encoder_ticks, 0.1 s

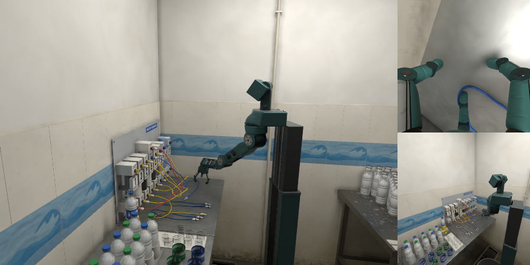R joints 61 47 32 -48 -33 -109, 355 -599 32, 13 -32 -94, 15 94 -30, 87, tips 0 -51 153, 47 27 152, -43 25 153. Torso joints 707. Base. Camera 489 1416 849, -5 -98 -20, -100 5 1
2739,2583,2407,1501,1667,804,87,0,-51,153,47,27,152,-43,25,153,707,0,0,2048

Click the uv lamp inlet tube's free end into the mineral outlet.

2741,2577,2391,1483,1681,834,104,0,-50,152,67,39,151,-44,25,152,706,0,0,2048
